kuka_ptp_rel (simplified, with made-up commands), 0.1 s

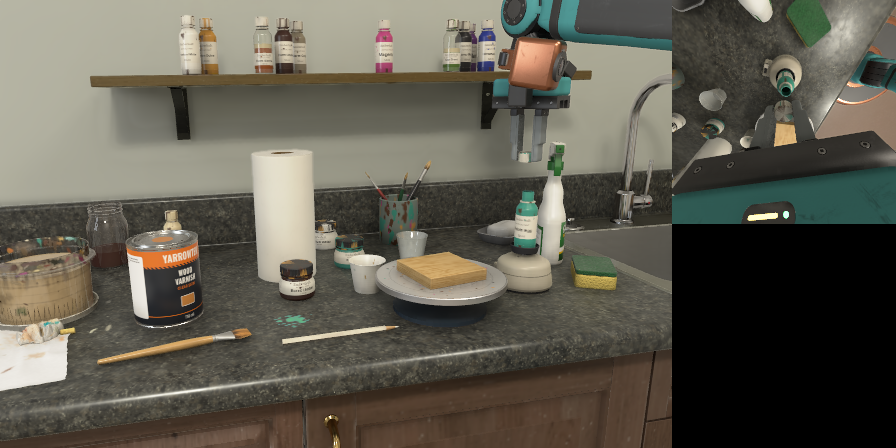R joints -5 -7 88 0 99 -109, 568 42 231, 0 0 -100, -92 -40 0, 23. Camera -156 655 337, 91 -34 -24, -36 -93 -2

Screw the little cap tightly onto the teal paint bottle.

PTP_REL {A1 0.08, A2 0.01, A3 -0.01, A4 -0.04, A5 0.11, A6 -0.09}
GRIP(0.0)
